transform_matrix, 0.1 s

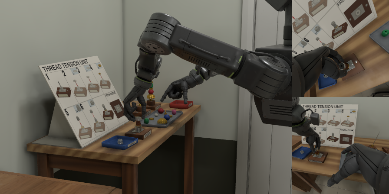R 488 -22 110, -2 63 -78, 100 4 0, 61, tips 13 -11 103, 13 89 104, 5 37 63, -9 33 56, -18 33 50. L 545 134 69, -26 -8 -96, -91 -32 27, 21, tips 13 -22 104, 20 -56 105, 5 -56 104, -8 -34 48, -18 -35 43. Base. Camera -281 1354 409, 54 -83 -18, -84 -54 0
right matrix: -0.030 0.999 -0.024 0.488 0.776 0.039 0.629 -0.022 0.629 0.000 -0.777 0.110; gripper: 0.061; thumb: 0.013 -0.011 0.103; index: 0.013 0.089 0.104; middle: 0.005 0.037 0.063; ring: -0.009 0.033 0.056; little: -0.018 0.033 0.050
left matrix: 0.336 -0.906 -0.256 0.545 -0.942 -0.325 -0.085 0.134 -0.006 0.270 -0.963 0.069; gripper: 0.021; thumb: 0.013 -0.022 0.104; index: 0.020 -0.056 0.105; middle: 0.005 -0.056 0.104; ring: -0.008 -0.034 0.048; little: -0.018 -0.035 0.043
base: 0.000 0.000 0.000

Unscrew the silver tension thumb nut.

right matrix: -0.030 0.999 -0.024 0.487 0.778 0.039 0.628 -0.022 0.628 0.000 -0.778 0.110; thumb: 0.013 -0.010 0.103; index: 0.014 0.089 0.104; middle: 0.005 0.036 0.063; ring: -0.009 0.034 0.056
left matrix: -0.248 -0.938 -0.240 0.545 -0.969 0.241 0.061 0.134 0.000 0.248 -0.969 0.069; gripper: 0.023; thumb: 0.013 -0.021 0.104; index: 0.020 -0.057 0.105; ring: -0.008 -0.034 0.049; little: -0.018 -0.034 0.045
